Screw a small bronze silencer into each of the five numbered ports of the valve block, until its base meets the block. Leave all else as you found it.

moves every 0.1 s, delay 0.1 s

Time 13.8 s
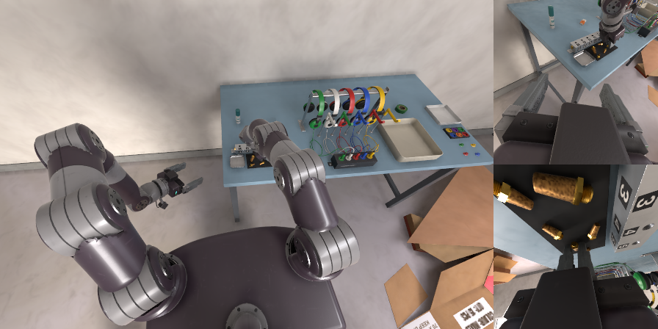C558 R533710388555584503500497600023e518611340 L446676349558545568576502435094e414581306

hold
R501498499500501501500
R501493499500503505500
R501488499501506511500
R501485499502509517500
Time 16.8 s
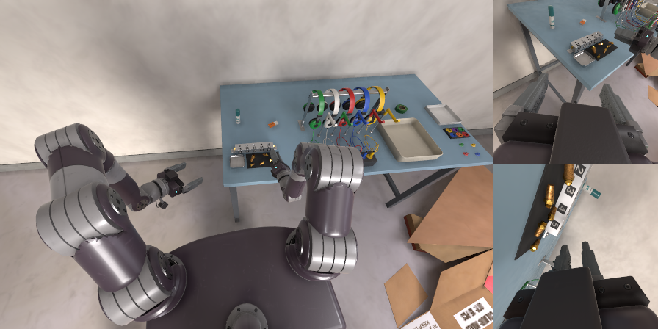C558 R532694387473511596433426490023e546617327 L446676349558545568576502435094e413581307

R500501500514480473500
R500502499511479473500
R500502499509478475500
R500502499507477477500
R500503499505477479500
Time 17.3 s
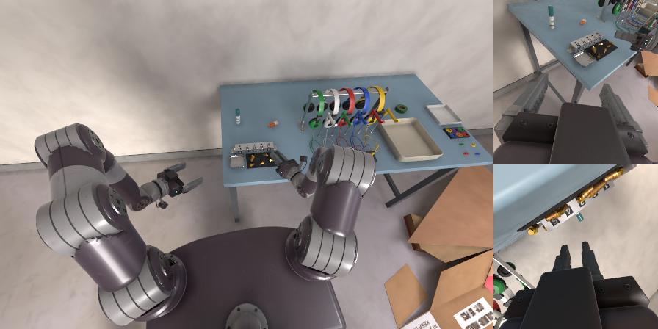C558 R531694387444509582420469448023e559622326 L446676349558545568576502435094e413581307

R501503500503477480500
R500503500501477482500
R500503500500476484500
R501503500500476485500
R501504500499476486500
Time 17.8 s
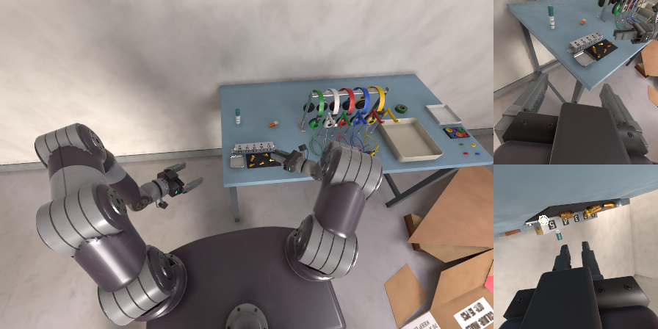C558 R531696387418528550446496416023e567618329 L446676349558545568576502435094e413581307

R500504499499476487500
R500504499498476488500
R501505500498476488500
R500507500498477488500
R499509499498481490500
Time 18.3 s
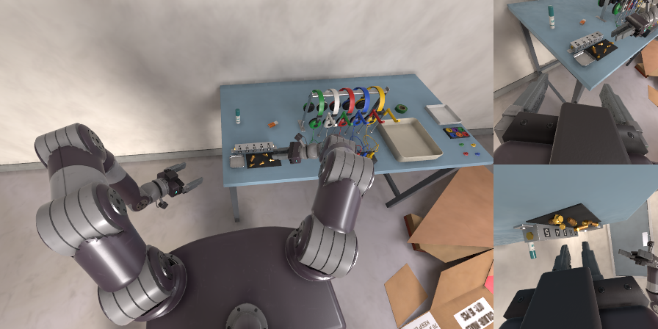C558 R531699387413547512487501401023e567621336 L446676349558545568576502435094e413581306

R500510499499486493500
R500506499499492496500
hold
hold
hold
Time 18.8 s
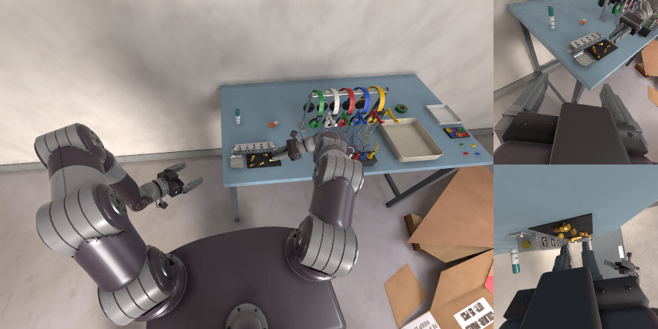C558 R531702387415553499501499400023e565626338 L446676349558545568576502435094e413581306

hold
R497504499501500501500
R495509499
R495512499
R498511500
R499508499
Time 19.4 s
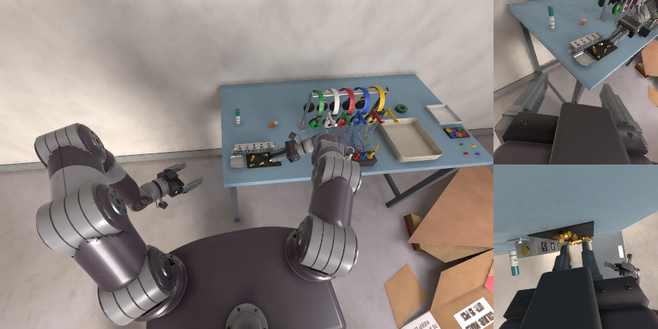C558 R530705387415552499501500400023e565629338 L446676349558545568576502435094e413581306

R500505499
R500503499
hold
hold
R500498499501500500483
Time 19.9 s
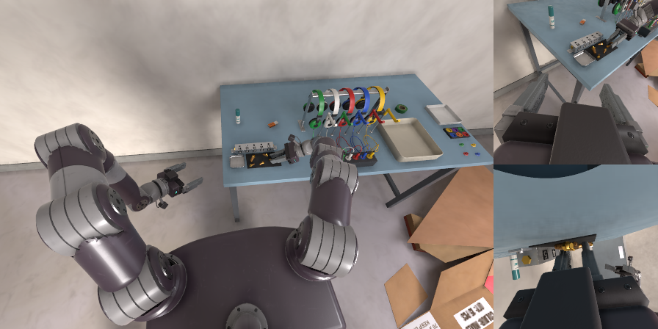C558 R530709387415552499501500400023e564633338 L446676349558545568576502435094e413581306

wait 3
R499499499500500500497
R499499499500500500497
R500499499500500500497
hold
hold
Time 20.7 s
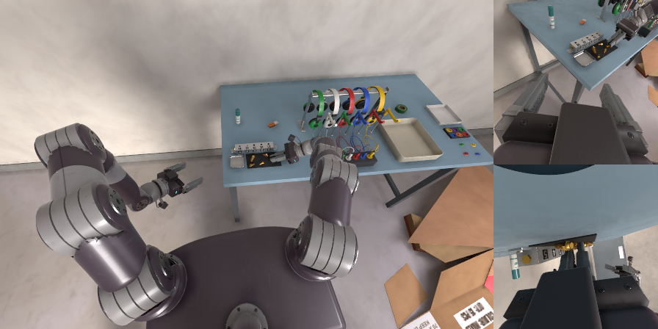C558 R530709387415552500501501400008e564633338 L446676349558545568576502435094e413581306

R499492499499501500500
R498484499497503500500
R494479501489512499500
R489480502480521500500
R485483504474527501500
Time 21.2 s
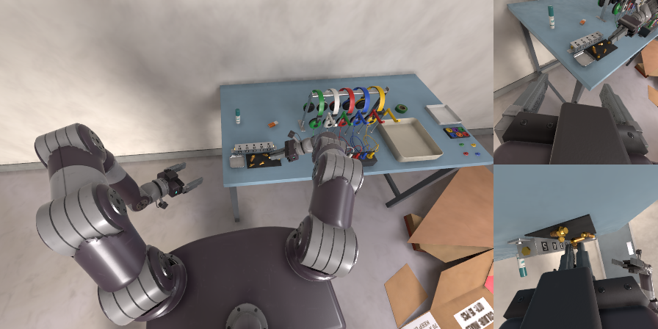C558 R527702388416553506484485402008e563621338 L446676349558545568576502435094e413581306

R484487504471529502500
R484490504471530504500
R485492505471530505500
R485493505471531506500
R484494505472531506500
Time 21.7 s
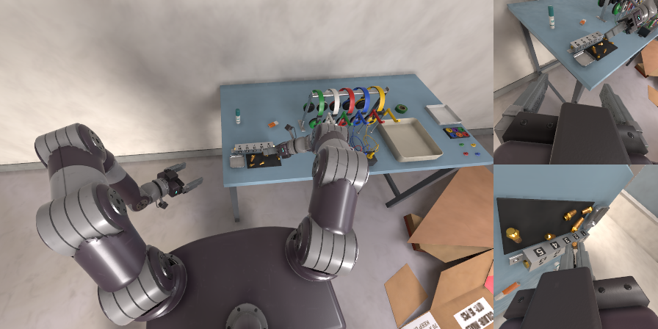C558 R519697391420556522442439445008e558608338 L446676349558545568576502435094e413581306

R484495504472531507500
R484496504472531508500
R484496505473531509500
R485496506473531510500
R485497505474532511500
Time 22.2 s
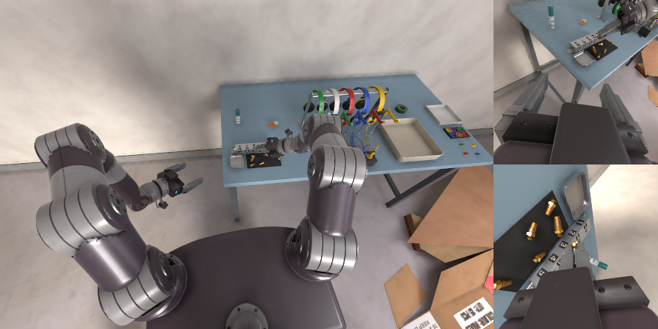C558 R511695394429560536442421518008e550600339 L446676349558545568576502435094e413581306

R485498505474532511500
R484497505475532512500
R484498506475533512500
R485498506476533512500
R485499506476533513500
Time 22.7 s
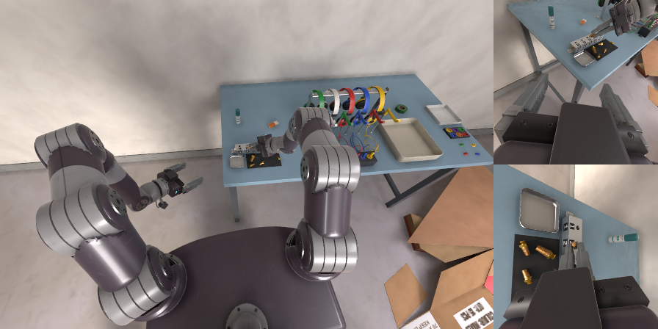C558 R503695397440566545486436576008e540595339 L446676349558545568576502435094e413581306

R485499506477533513500
R485500505477534513500
R485501505479534513500
R485502506480535513500
R485504506480535513500
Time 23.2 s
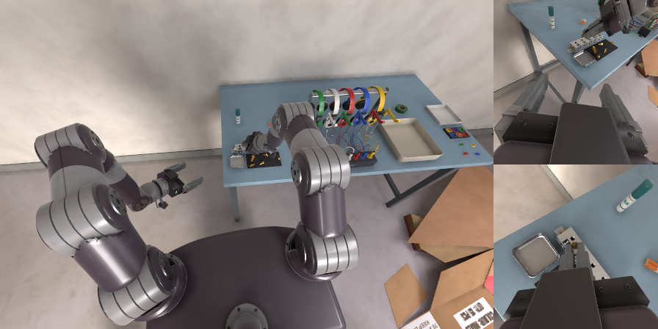C558 R496696401453573549543470585008e531592339 L446676349558545568576502435094e413581306

R486505505481534513500
R490506504486526509500
R494506503492516506500
R498503501497508503500
hold
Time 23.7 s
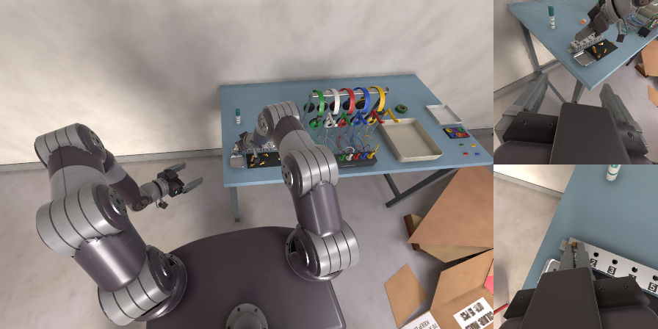C558 R491699403464579549581500559008e522593340 L446676349558545568576502435094e414581306

hold
hold
R502504499500499499500
R503508500499500499500
R503508500
R502505500500500500500
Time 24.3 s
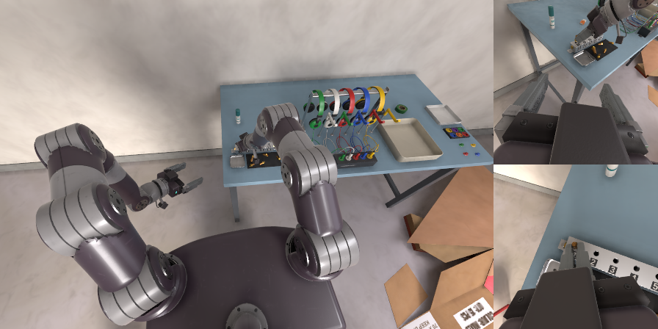C558 R491701403464580549581500559008e522595340 L446676349558545568576502435094e414581306

R501503499
R500502499
hold
hold
hold
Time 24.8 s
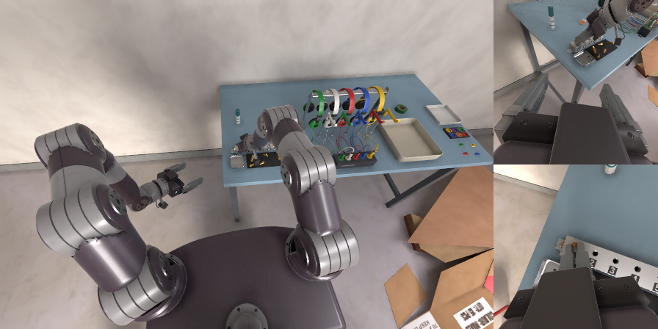C558 R491703404464579549581500559008e522597341 L446676349558545568576502435094e413581307

R500500500500500500500
hold
hold
hold
R500500500500500500522
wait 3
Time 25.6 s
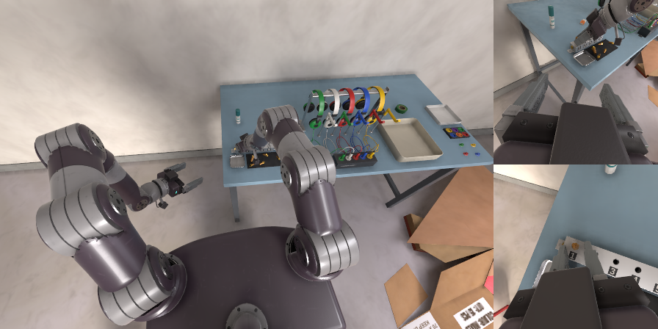C558 R491703404464580549581500559030e522597341 L446676349558545568576502435094e414581306

R501498498
hold
Re501503496 Le500500502
R500499499501500498500
R500498499504499495500
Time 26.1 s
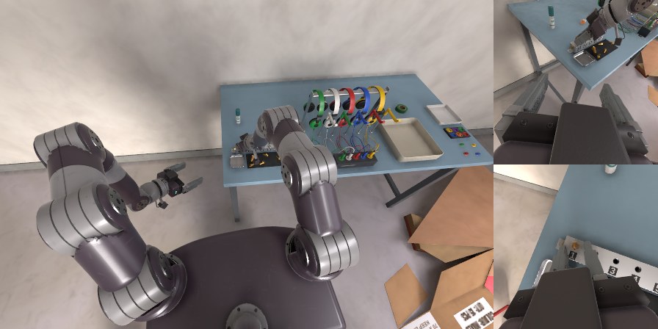C558 R491702403465580549581499559030e522596339 L446676349558545568576502435094e413580307

R499496499506497491500
R499496499507495486500
R499495499505493483500
R498495499501490483500
R498496500498488485500
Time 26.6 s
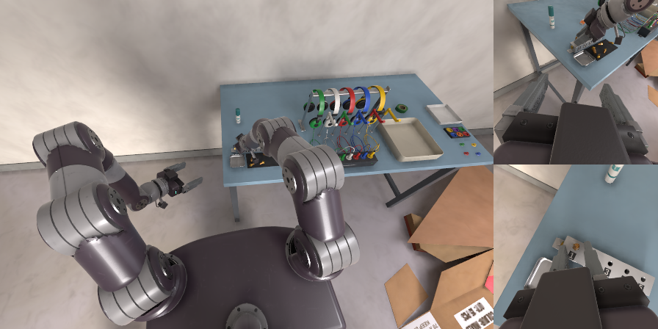C558 R491701404477581554572477565030e520599332 L446675349558545568576502435094e413580307

R499497502496486486500
R500496501494485487500
R501496500492484487500
R500496499490479485500
R499495500488473484500
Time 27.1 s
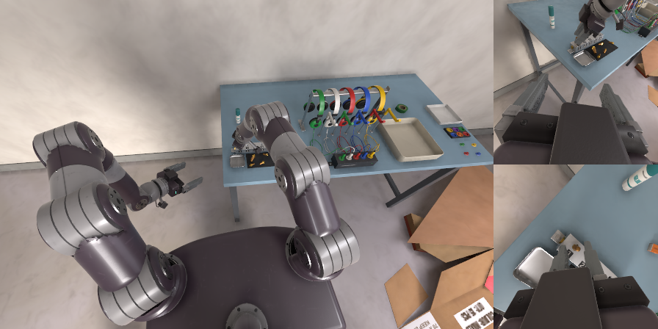C558 R491699404487592537540470587030e515593340 L446676349558545568576502435094e413580306

R499495501487470484500
R501497501487471486500
R501499500489477491500
R502501500492485495500
R502501499496492498500
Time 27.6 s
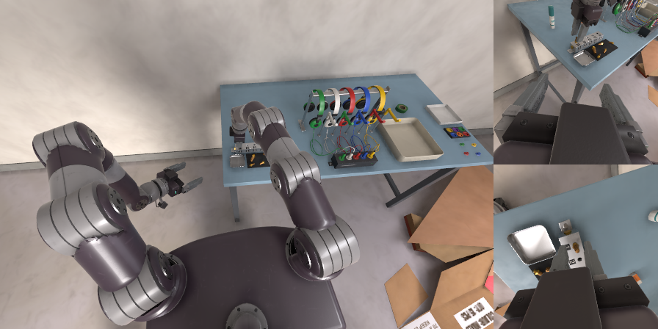C558 R490699405495599513493486599030e514602343 L446676349558545568576502435094e413580306

R501500499
hold
hold
R502500500500524503470
R503501500499548507500
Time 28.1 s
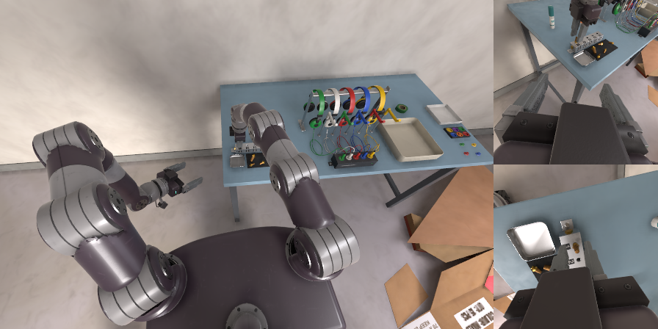C558 R490699405496599512493487599030e514603343 L446676349558545568576502435094e413580307

R502500500498558509500
R502500499497559508500
R502500499497559508500
R502500499497558508500
R502500499497559509500
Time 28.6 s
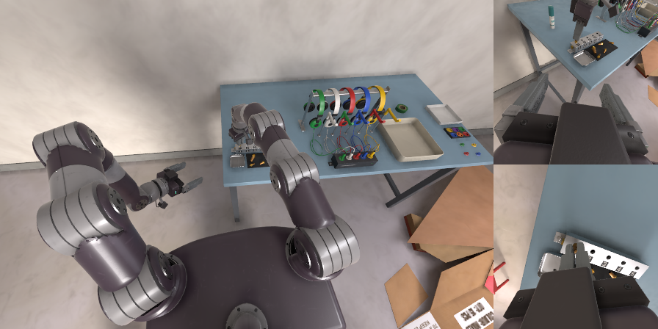C558 R491699405495599513584496555007e514603343 L446676349558545568576502435094e414580307

R501500499497559509500
R501500499497558508500
R501500498497558508500
R501500499497559509500
R501500499497559509500
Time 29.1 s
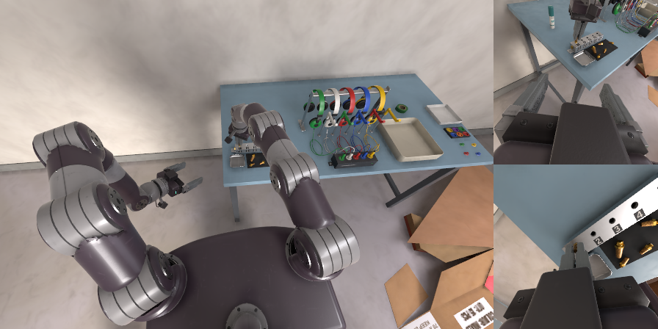C558 R491699405496599513588510453007e514604343 L446676349558545568576502435094e413580307

R501500499498558509500
R501500499498559509500
R501500499498559509500
R501500499498559509500
R501500499498558508500
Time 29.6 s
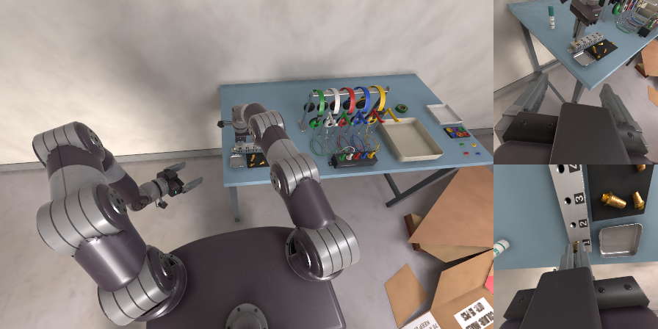C558 R491699405495599513489512401007e515603343 L446676349558545568576502435094e413580307

R501500499497558508500
R501500499497559508500
R501500499498551507510
R501500499500511501508
R501500499502469496500
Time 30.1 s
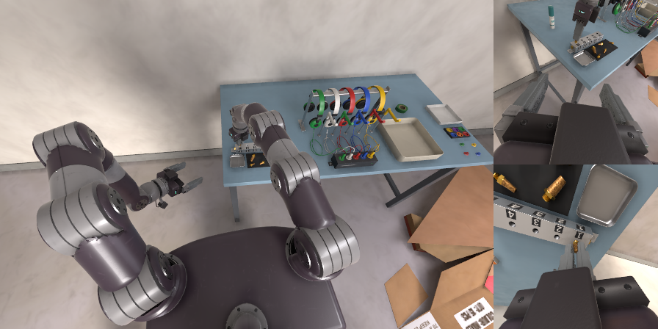C558 R491699405495599513418503443017e515604343 L446676349558545568576502435094e413580307

R500499500503446493500
R501499499503441492500
R501499499503441492500
R501499499503442492500
R501499499503442492500
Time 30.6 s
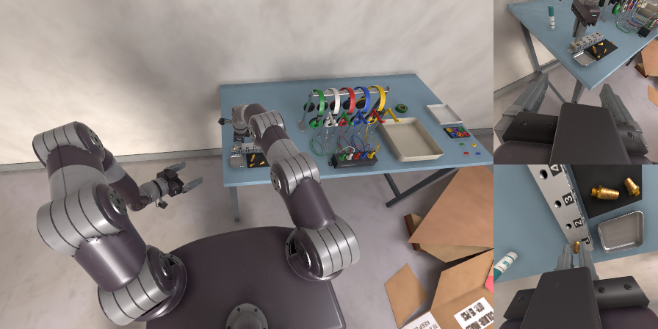C558 R491700405495599513511513402015e515604343 L446675349558545568576502435094e413580307

R500499499503441492500
R500498499503442492500
R501499499503442492500
R501499499503442492500
R501499499503442492500
